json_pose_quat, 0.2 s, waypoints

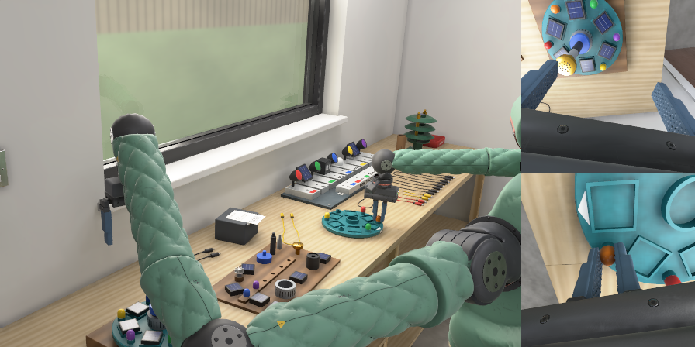R 763 -303 41, 0 -1 -100, 87 50 -1, 16. L 546 715 310, 0 0 -100, 0 100 0, 110. Base. Camera -465 1154 804, 76 -57 -31, -59 -81 4
{"right": {"position": [0.763, -0.303, 0.041], "rotation": [0.001, 0.500, 0.866, -0.004], "gripper": 0.016}, "left": {"position": [0.546, 0.715, 0.310], "rotation": [0.001, 0.001, -1.000, 0.000], "gripper": 0.110}, "base": [0.000, 0.000, 0.000]}

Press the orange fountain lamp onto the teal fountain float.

{"right": {"rotation": [0.002, 0.500, 0.866, -0.004], "gripper": 0.000}, "left": {"rotation": [0.000, 0.001, -1.000, -0.001]}}
